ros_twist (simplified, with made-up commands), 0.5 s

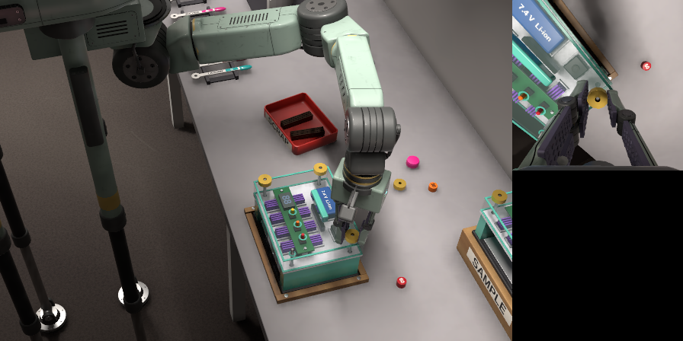R 501 -462 128, 0 0 -100, 77 -63 0, 23. Base. Camera 110 -1181 1135, 20 66 -73, 96 -28 0

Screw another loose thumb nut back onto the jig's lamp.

twist: {linear: {x: -0.001, y: -0.002, z: -0.001}, angular: {x: 0.00, y: 0.00, z: -2.03}}
gripper: {position: 0.014}
cmd_vel: {linear: {x: 0.000, y: 0.000}, angular: {z: 0.000}}
